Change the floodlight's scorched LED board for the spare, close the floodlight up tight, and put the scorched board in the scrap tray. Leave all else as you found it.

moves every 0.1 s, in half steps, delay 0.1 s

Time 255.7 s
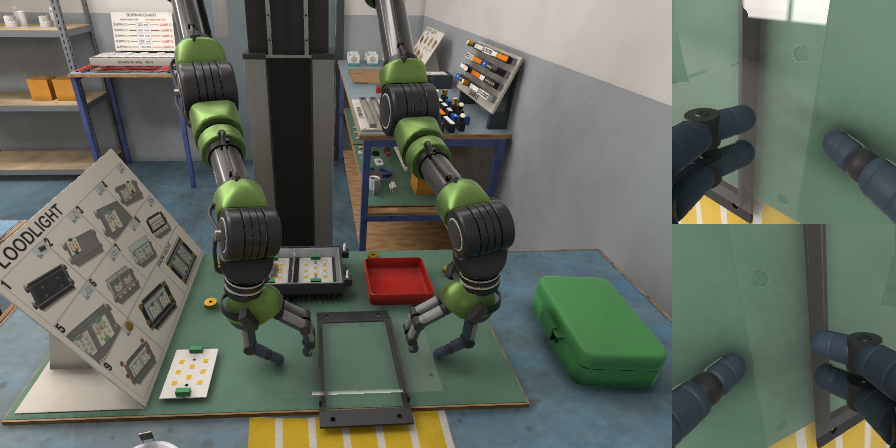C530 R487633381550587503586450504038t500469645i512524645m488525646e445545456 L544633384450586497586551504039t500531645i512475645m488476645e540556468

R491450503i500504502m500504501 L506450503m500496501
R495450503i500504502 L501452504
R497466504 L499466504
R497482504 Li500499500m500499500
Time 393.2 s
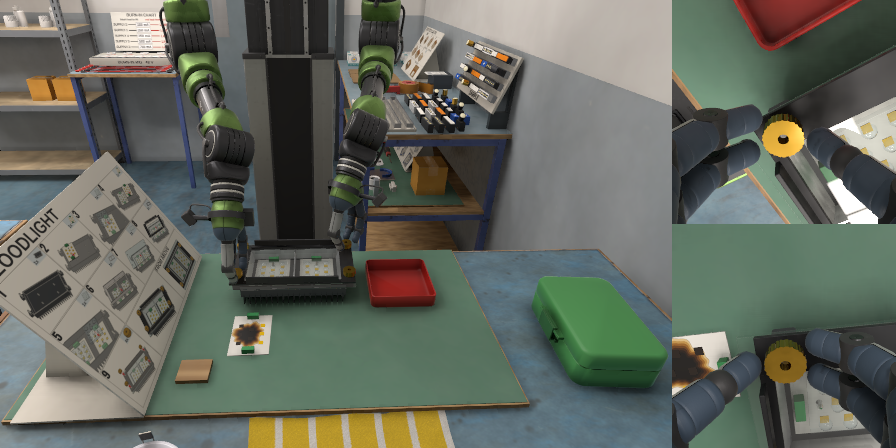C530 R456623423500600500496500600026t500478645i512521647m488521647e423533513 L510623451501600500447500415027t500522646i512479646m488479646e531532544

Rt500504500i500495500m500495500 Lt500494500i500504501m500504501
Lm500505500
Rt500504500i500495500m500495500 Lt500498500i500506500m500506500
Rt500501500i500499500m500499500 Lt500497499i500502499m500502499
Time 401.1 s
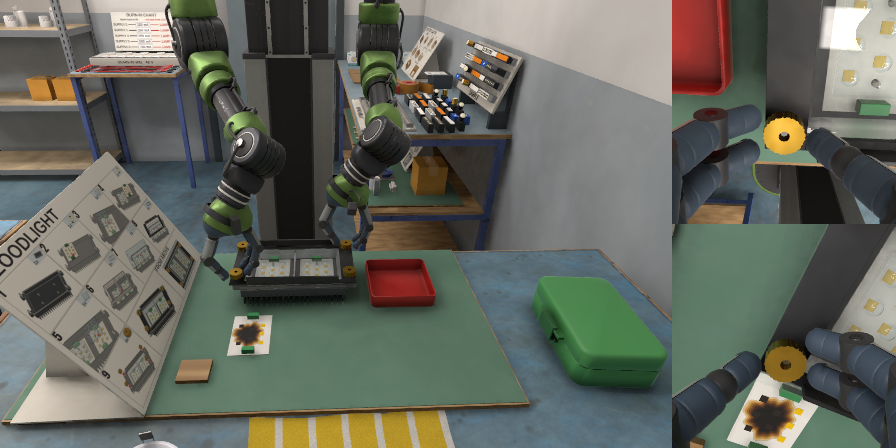C530 R456623423501600500583499556026t500478646i512521647m488521647e431530501 L510623451500600499400500500026t500522645i512479647m488479647e529534531

hold
hold
hold
Rt500505500i500495500m500495500 Lt500497501i500505500m500505500
R500498502t500506500i500494500 Lt500496501
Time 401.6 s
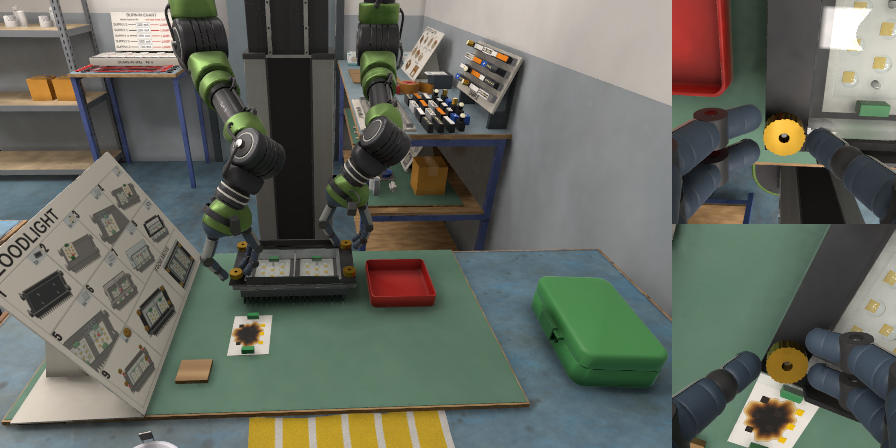C530 R455623423501600500583499556026t500478646i512521647m488521647e431530501 L510623451500600500400500500026t500522645i512479647m488479647e529534531

Rt500506500i500494500m500495500 Li500506500m500506500
Rt500504499i500497499m500497499 Lt500499499i500501499m500501499
Rt500508496i500495497m500493497 Lt500495497i500503498m500503498
Rt500513494i500491496m500489496 Lt500489495i500508497m500507497
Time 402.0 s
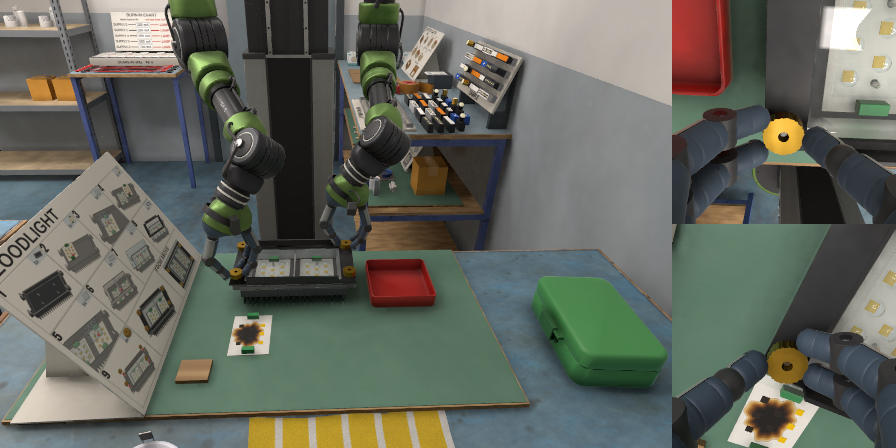C530 R455623423501600500583499556018t500482646i512516647m488518647e431530501 L510623451500600500400500500019t500520646i512483647m488484646e529534531

R500498502500508500500 L500498502500508500500t500484494i500511496m500511496
R502498502500548500500t500509496i500494498m500492497 L500498500500548500500t500486495
R502498502500594500500m500491497 L500498500500594500500t500486495i500511496
R502498502500626500500 L500498500500626500500
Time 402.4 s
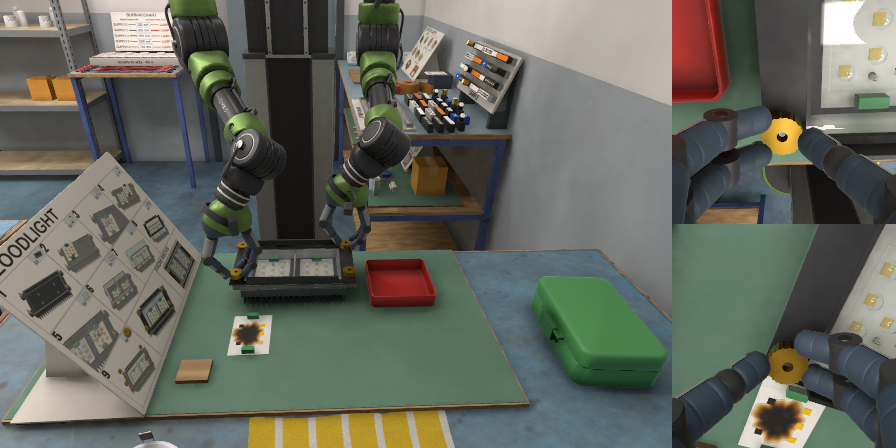C530 R455623423501600500591499542016t500483645i512515646m488517646e432530500 L510623451500600499401500515015t500517644i512484646m488486645e529534530

R502498500502638502500t500512496i500494498m500490497 L500498500500640500500t500487495
R500496502502642502500t500513495i500492497m500489496 L500498500500642500500
R498496498500644502500t500515494m500489496 L500498500502644500500
R498498500502644500500i500493497 L500498500502642498500
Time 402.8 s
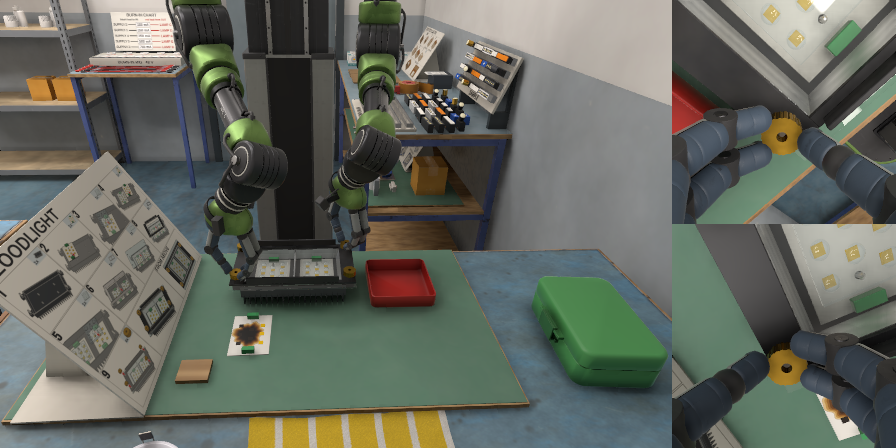C530 R456623424501600499593499463015t500483645i512512645m488517646e438524486 L510623451499600499444501583015t500517644i512484646m488486645e528533518

R498496500502644500500m500488495 L500498502502642498500
R498496502502644500500 L500498502500642498500
R496496501502644500500 L500498502500644498500
R496498501500642500500 L500498502500644498500
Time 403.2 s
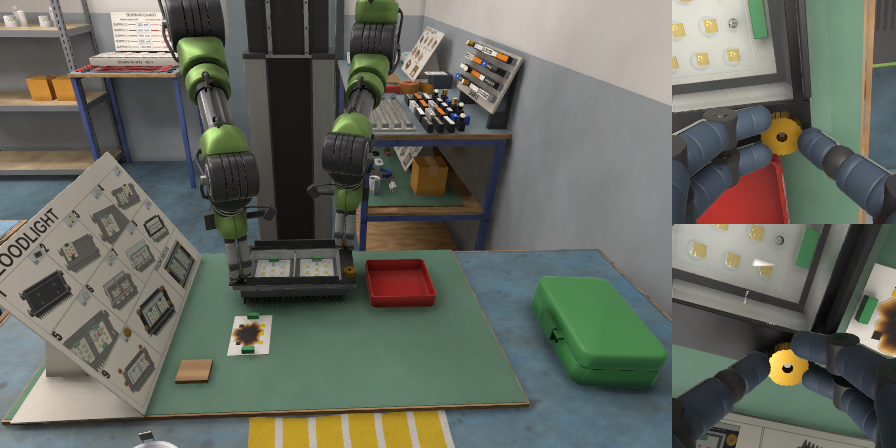C530 R457623423500600499532499405014t500484644i512513645m488517646e437518475 L511623451499600499527501596015t500517644i512484646m488486645e525532511

R496498501500642500500 L500498502500642498500
R495498503500644500500 L500498502500642498500
R495498503500644498500 L499498504500642498500
R495498505500644498500 L499498504500642498500
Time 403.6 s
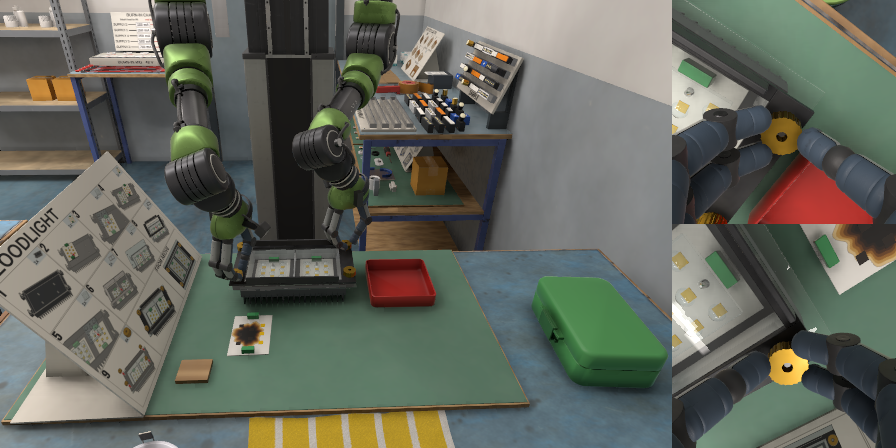C530 R457623423499600499449499414014t500483644i512513645m488517646e430522479 L511623450499600500591501542015t500517644i512484646m488486645e524533516

R495498505500644498500 L499498504500642498500
R495498505500644498500 L499498504500642500500
R495498505498644500500 L499500506498642500500
R497498508498644500500 L499502506498642500500t500489496i500513495m500510496
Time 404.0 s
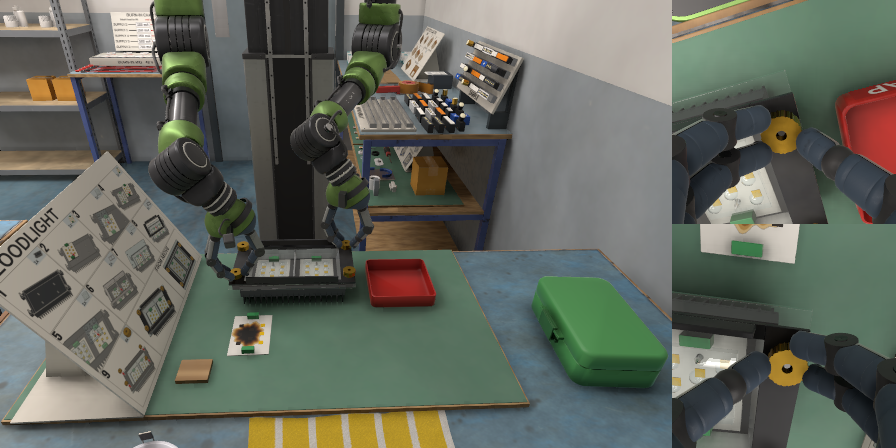C530 R456623422499600500401499483014t500484644i512512645m488518646e424529494 L510623450500600501591501458014t500516644i512484646m488486645e528534528

R497498508498640500500 L499502506498640500500
R499498506498626498500 L501502504498624502500t500491497i500511496m500507497
R499500506498610498500 L503504507500606502500t500496499i500505498m500502499
R501502506498596500500t500511496i500497499m500484495 L503506505500592502500t500497499i500505498m500502499
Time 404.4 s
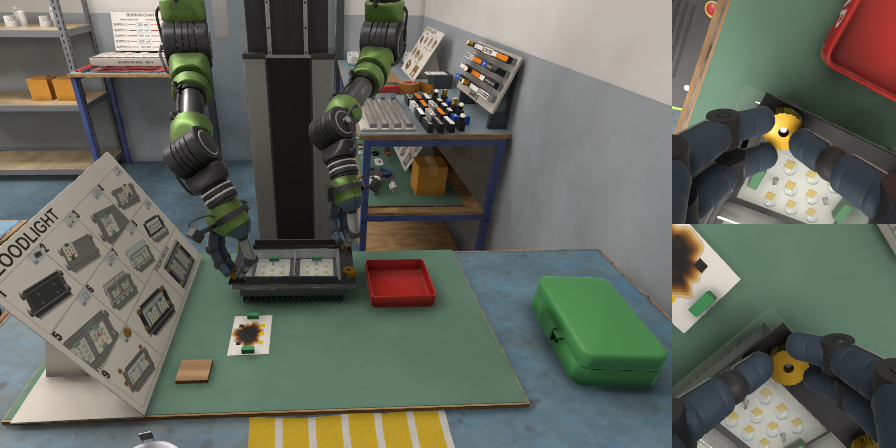C530 R455623422499600501420499559010t500486643i512509644m488519646e422533508 L510622450501600500532500405007t500512642i512486645m488489644e533533540

R503504507498568500500t500505499i500500501m500485495 L504506503500566502500t500496499i500506498
Ri500501500m500490497 Lt500498500i500505499m500499500
Rt500501501i500502501m500491498 Lm500499500
Rt500497502i500506502m500494499 Lt500498500m500501500
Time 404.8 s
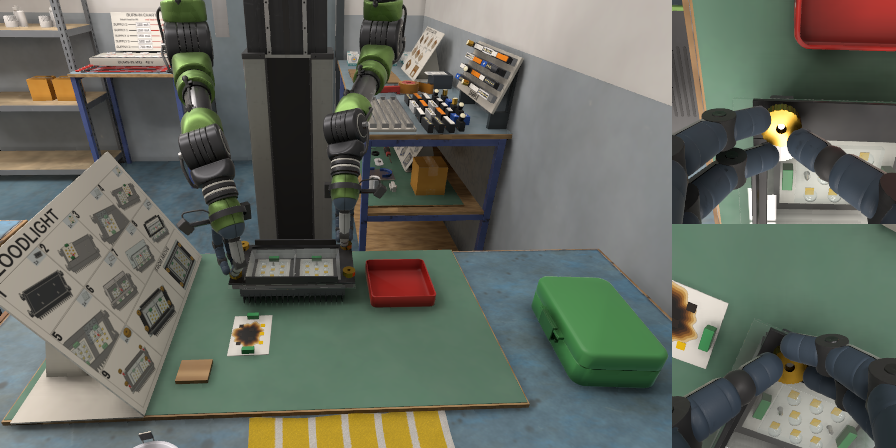C530 R455622422500600500446500584005t500491642i512507644m488519646e421533513 L509622450501600499497499400007t500511642i512484645m488490644e533532544

Lt500497499i500507498m500502499
Ri500505501m500494498 Li500508498
Rt500499500i500502500m500497499 Lt500499500i500505499m500500499
Ri500501500m500500499 Lt500506502i500499500m500494501
Rt500498500i500502500m500501500 Lt500512503i500494501m500489502
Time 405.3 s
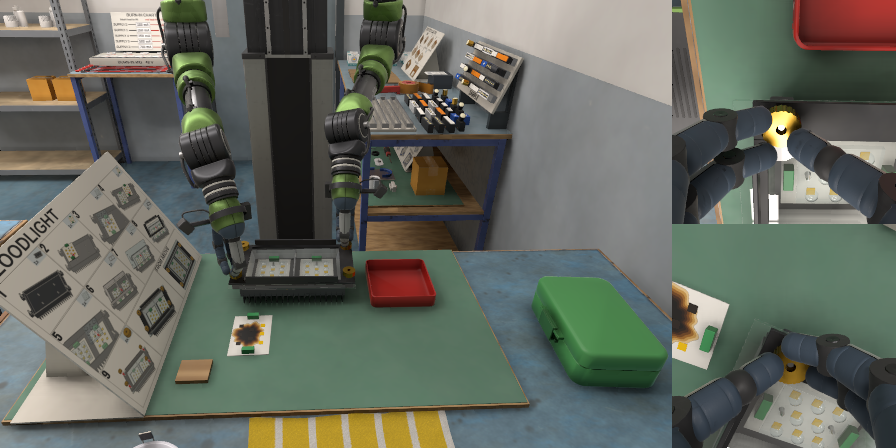C530 R455622422500600499446500584006t500491642i512507644m488520647e421533513 L509622450501600499496499400007t500511642i512484645m488489644e533532544

Rt500496501i500504501m500502500 Lt500513503i500493501m500489502
Rt500494501i500505501m500504500 Lt500514503i500492501
Rt500489503i500513502m500505500 Li500496501
Rt500487504i500516503 Lt500502501
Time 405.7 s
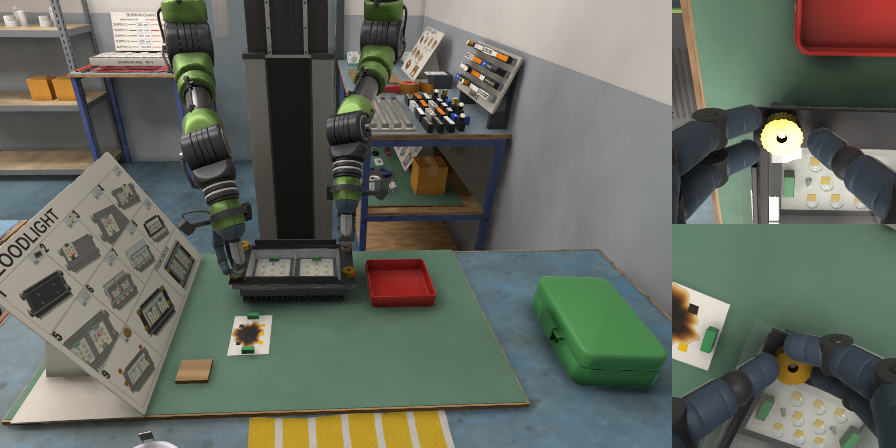C530 R455622422499600500447500585012t500487642i512509643m488524647e421533513 L510623450500600500496500400029t500524645i512478646m488478646e533533544

Rt500491503i500519504m500502500 L501498504500500500500t500499500i500501500
Ri500520505m500499500 Lt500498500i500501500
Ri500522505m500498500
R504492515i500523506 L501488504t500499500
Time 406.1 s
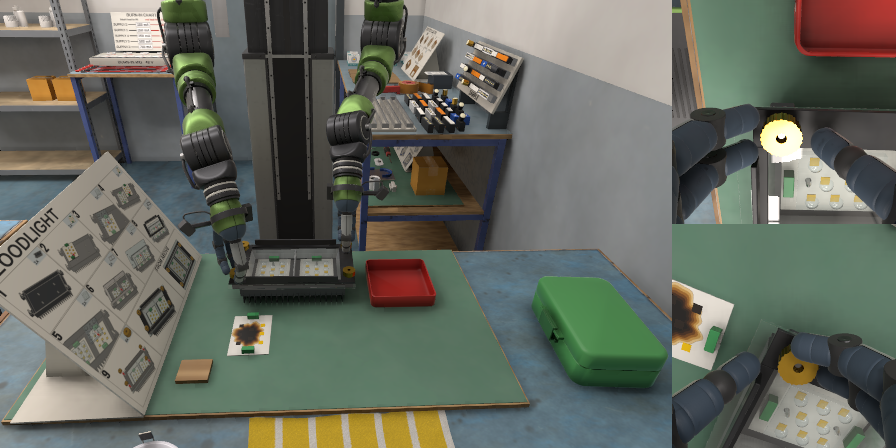C530 R456622421500600500447500584027t500477645i512515643m488526647e422533513 L510623450500600500496500400030t500525646i512477647m488478646e533532544

R501474506i500510502m500497500 L499474504
R500464502i500495500 L500464502
R498466500i500490499m500498500 L498466500
R498476500i500491499 L498476500
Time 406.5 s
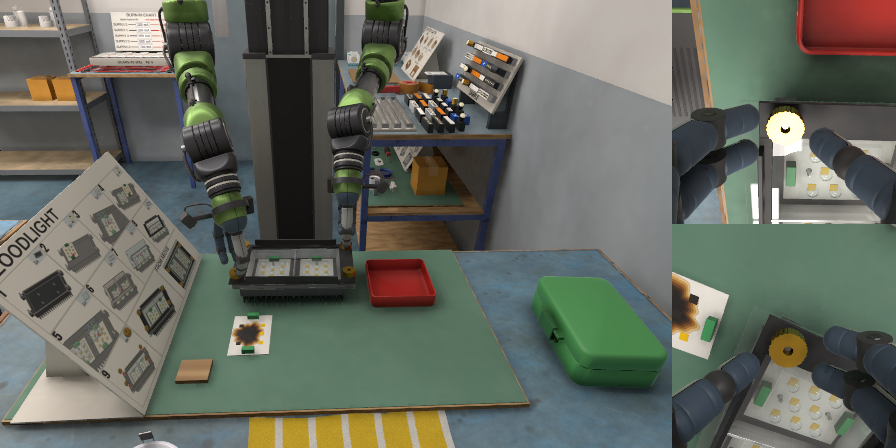C530 R456619423500600500447500585032t500477645i512530648m488523647e421534515 L510619451500600500496500400029t500524646i512477647m488478646e534532546

Ri500495499
hold
hold
L502498502
hold
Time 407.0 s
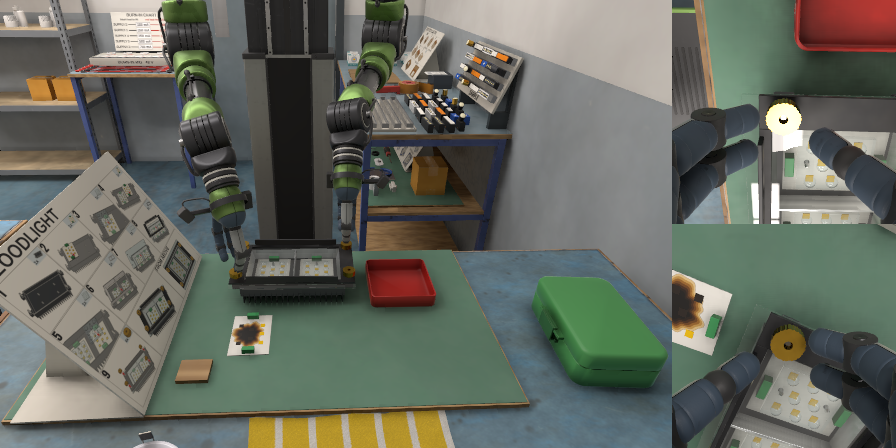C530 R456617423500600500447500585029t500477645i512523647m488523647e421534516 L510617450500600500496500400029t500524646i512477647m488478646e534532546

R500498502e500510502 Le502508502
Re499518504 L500498502e501516504
Re497528508 Le503526509
Re497534508 Le503532509
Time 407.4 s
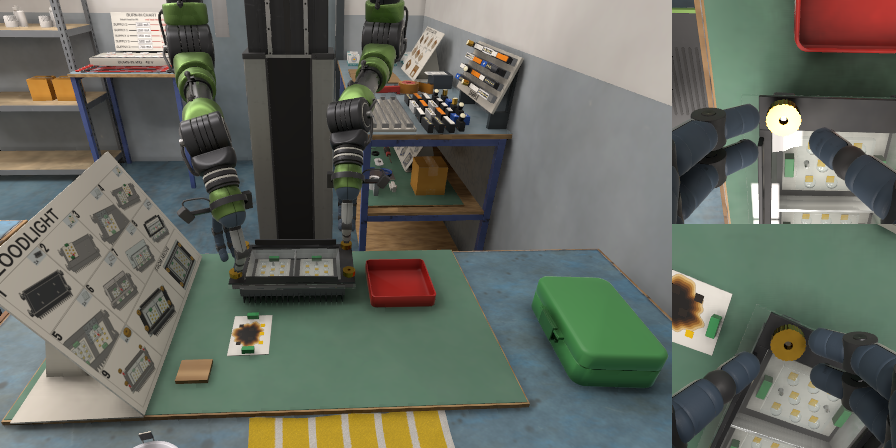C530 R456617423500600500447500585029t500477645i512523647m488523647e421535516 L510616450500600500496500400029t500524646i512477647m488478646e534533547

Re496540510 Le502538511
Re496546510 Le502542511
Re497548508 Le503546509
Re497550508 Le503548509
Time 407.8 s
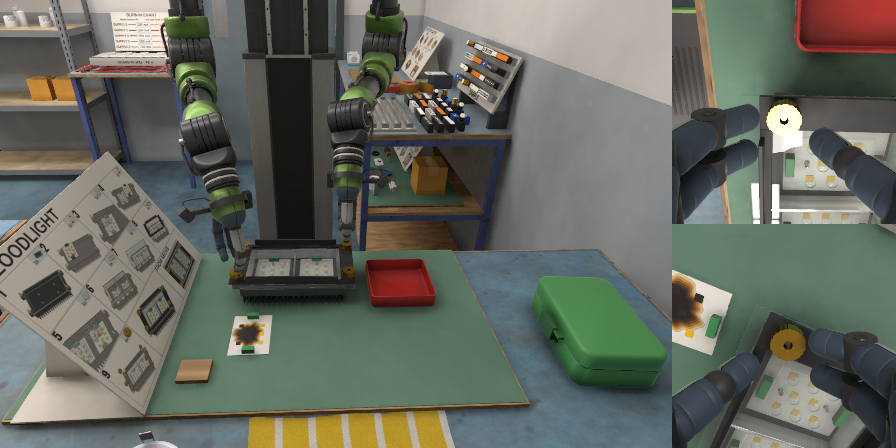C530 R456617423500600500447500585029t500477645i512523647m488523647e420542518 L510616451500600500496500400029t500524646i512477647m488478646e535539549

Re499550506 Le503548509
Re499550504 Le503548507
Re500548502 Le501546504
Re500544502 Le501542504
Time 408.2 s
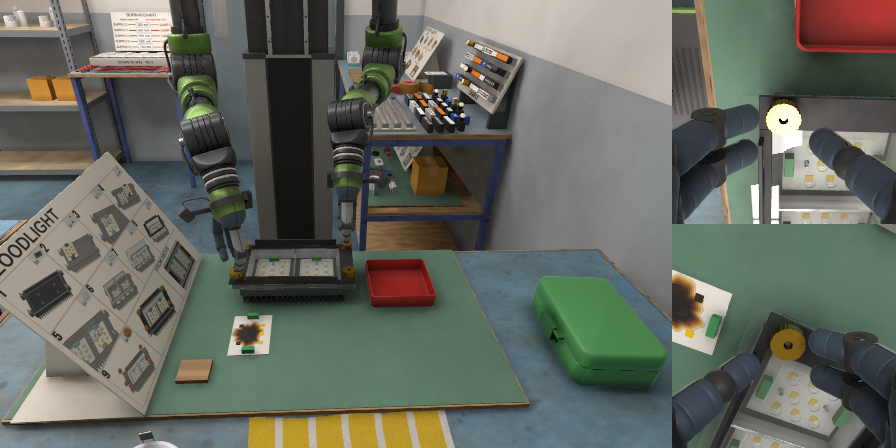C530 R456616423500600500447500585029t500477645i512523647m488523647e419550519 L510616450500600500496500400029t500524646i512477647m488478646e535548550

Re500538500 Le502538502
Re500530500 L500500500e500530500
Le500522500
R500500502
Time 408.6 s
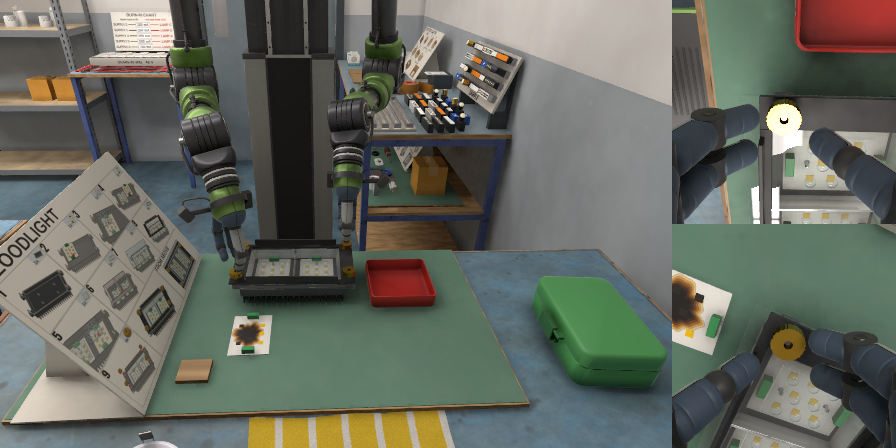C530 R456616423500600500447500585029t500477645i512523647m488523647e419557520 L510616451500600500496500400029t500524646i512477647m488478646e535554551

L500500502
hold
hold
R485492520500488500500 L479500478500498500500t500507500i500492500m500492501
R467482539500474500500 L459500453t500516500i500484500m500484501
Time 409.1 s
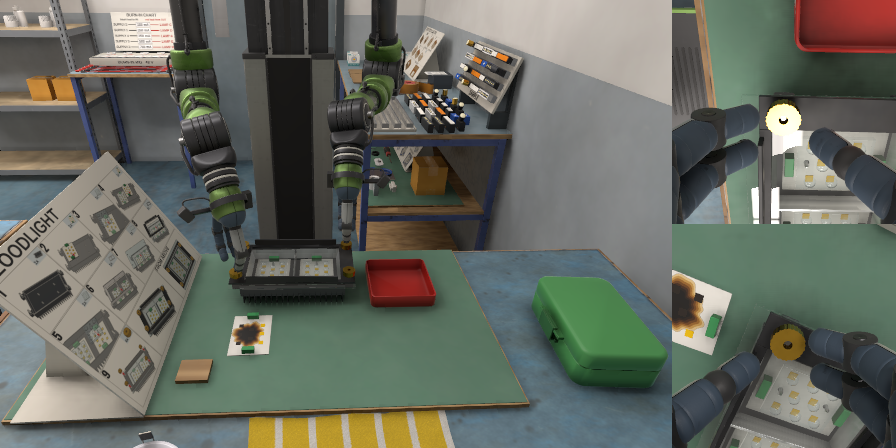C530 R456616423500600500447500584029t500477645i512523647m488523647e419559520 L510616450500600500496500400030t500524646i512477647m488477646e535556551

R445472562500458500500 L437500425500496500500t500523500i500477500m500477500
R433464572500450500500 L424500410500494500500t500526500i500474500m500473500
R429462575500448500500 L417498401500494500500t500524499i500476499m500476499
R436464570500450500500 L415498399500494500500i500484499
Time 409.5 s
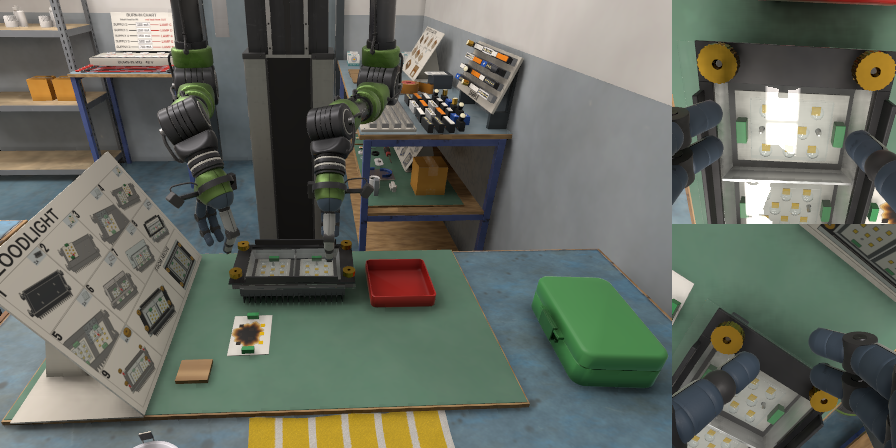C530 R446611433500600500427500569029t500477645i512523647m488523647e417559529 L500617437500600500499500400081t500550646i512452647m488452647e532558537

R448472558500458500500 L415498399
R462480544502470500500 L415498399500494500500m500497500
R477488527502482500500 L416498397
L415498399500494502500
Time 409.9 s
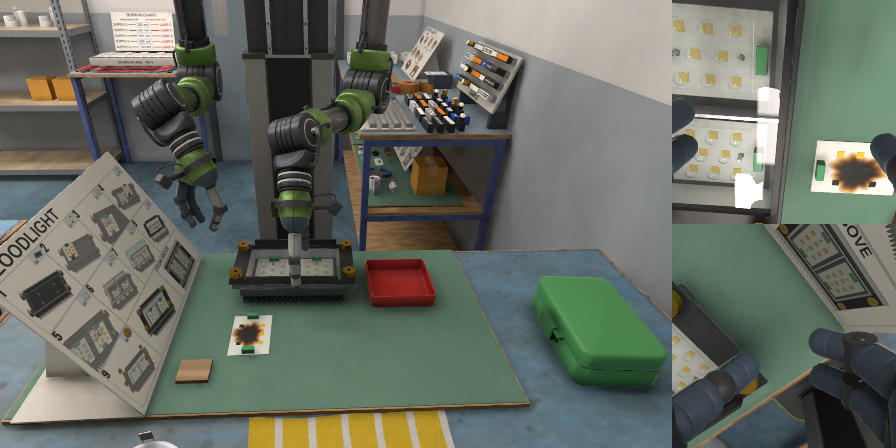C530 R437607443500600500413500550029t500477645i512523647m488523647e417558538 L485617419501600501503501400104t500561645i512441646m488440647e523558516

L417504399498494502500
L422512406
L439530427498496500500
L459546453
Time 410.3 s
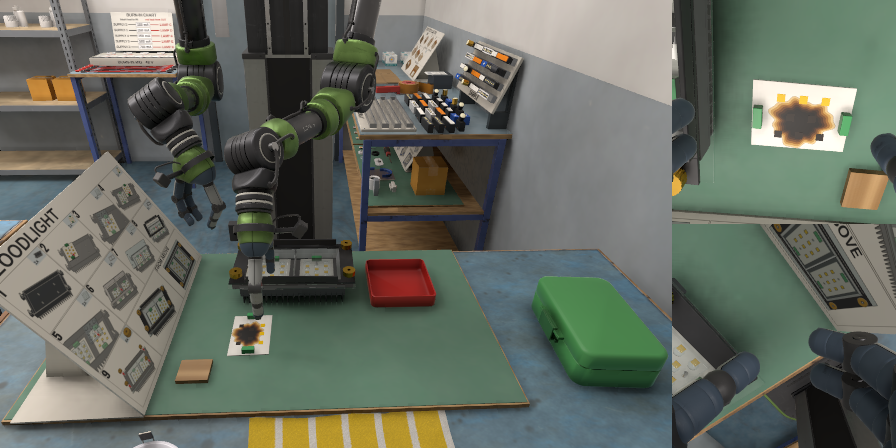C530 R436607444500600500412500548029t500477645i512523647m488523647e418558538 L470618401500600501506501400104t500561645i512440646m488440647e511551496

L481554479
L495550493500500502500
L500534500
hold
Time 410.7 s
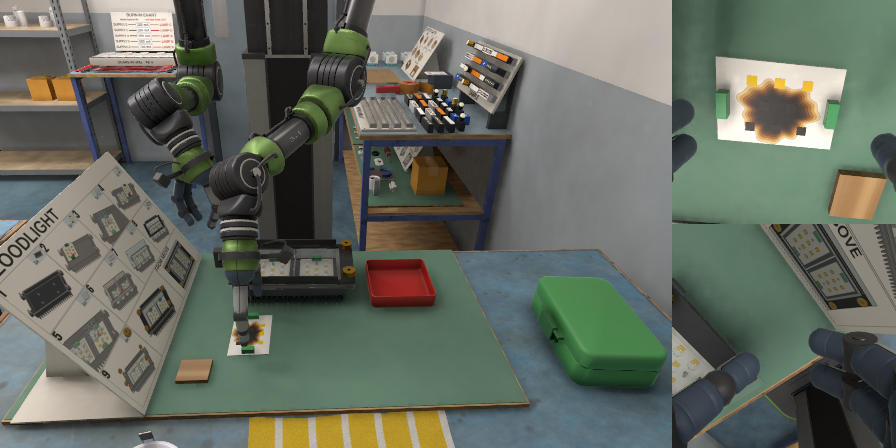C530 R436607444500600500412500548029t500477645i512523647m488523647e418558538 L466627396500600501507501400104t500561645i512440646m488440647e505546486

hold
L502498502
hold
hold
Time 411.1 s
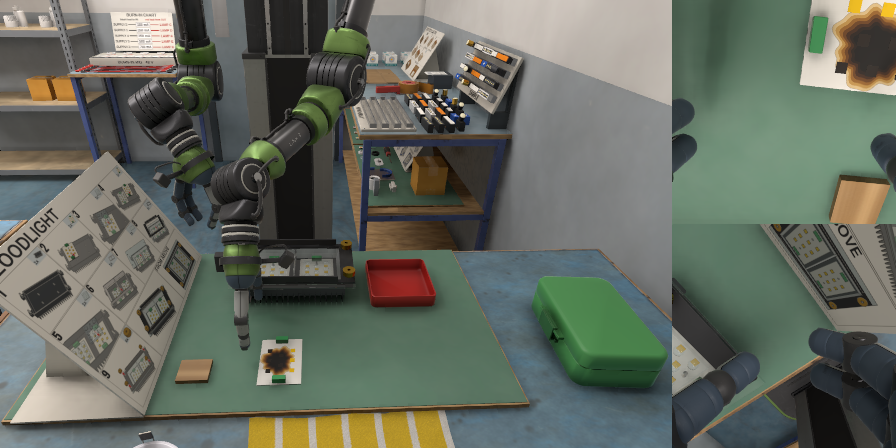C530 R436607444500600500412499548029t500477645i512523647m488523647e418558538 L466629396500600501506501400104t500561645i512440646m488440647e505545485

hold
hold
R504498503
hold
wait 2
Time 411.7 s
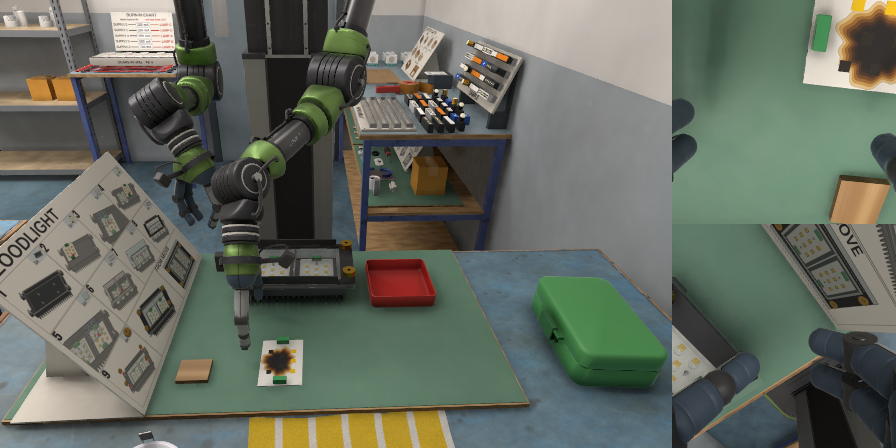C530 R437606444500600500412499548029t500477645i512523647m488523647e418558538 L466628396500600501506501400104t500561645i512440646m488440647e505545485

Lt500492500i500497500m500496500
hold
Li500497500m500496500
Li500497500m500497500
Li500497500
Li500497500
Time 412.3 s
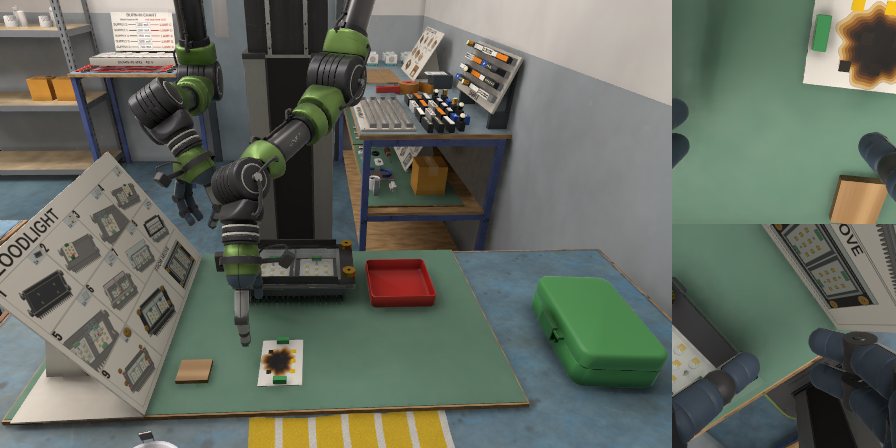C530 R437606444500600500412499548029t500477645i512523647m488523647e418558538 L466628396500600501506501400102t500554645i512435646m488435647e505545485

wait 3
L516492488
L531484473
L548472453500502500500
L556468442
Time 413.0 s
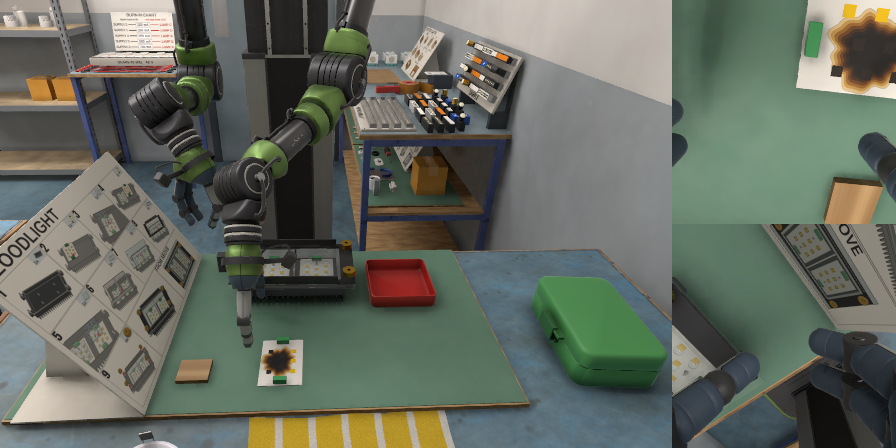C530 R437606444500600500412500548029t500477645i512523647m488523647e418558538 L468628394500600501506501400102t500554645i512434646m488434647e505545484

L558466441
L553470448500502500500
L541474460
L531480471
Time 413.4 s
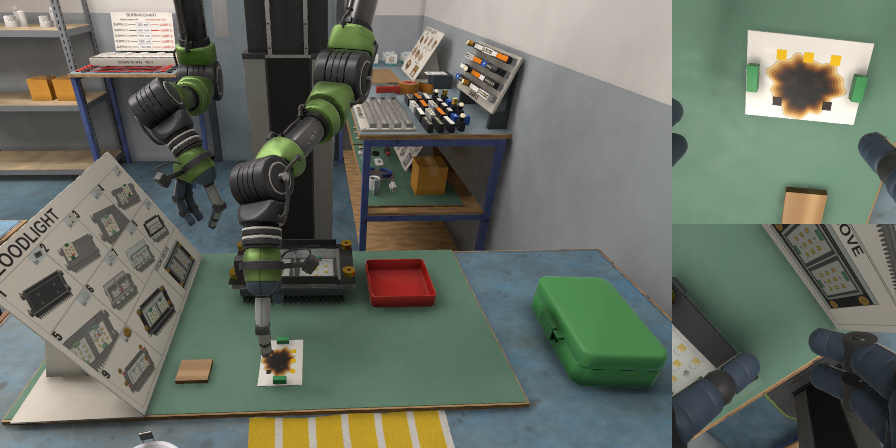C530 R437606444500600500412499548029t500477645i512523647m488523647e418558538 L478622384500600501505501400102t500554645i512434646m488434647e508542478

L519488483498502500500
hold
hold
hold
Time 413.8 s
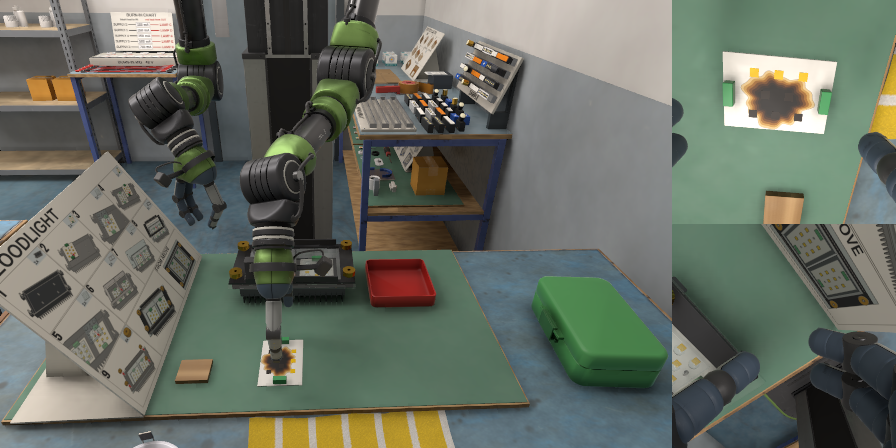C530 R437606444500600500412499548029t500477645i512523647m488523647e418558538 L482620380500600501504501400102t500554645i512434646m488434647e509541476

R500500500
R500510500e500514498 L500508502e498512498
R502526502e500530498 L500524502e498528498
R502540502e500544498 L502540502e498542498
R502544502e500548498 L502544502e498546498
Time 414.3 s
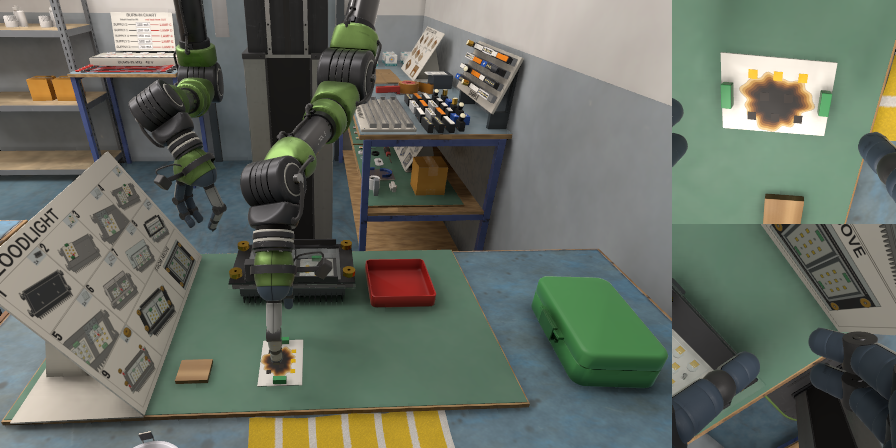C530 R437608444500600500412500548029t500477645i512523647m488523647e418560538 L482622380500600501504501400102t500554645i512434646m488434647e509542476

R500534502e500540498 L502534502e498536498
R500518502 L500518502e498520498
hold
R502500502
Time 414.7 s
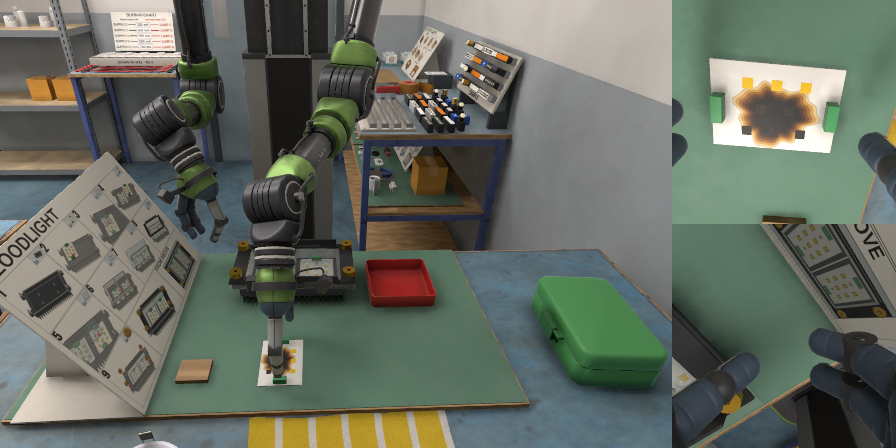C530 R437615444500600500412499548029t500477645i512523647m488523647e418566538 L482628380500600501504501400102t500554645i512434646m488434647e510549476

hold
hold
hold
L502518502
L501538504502500500500
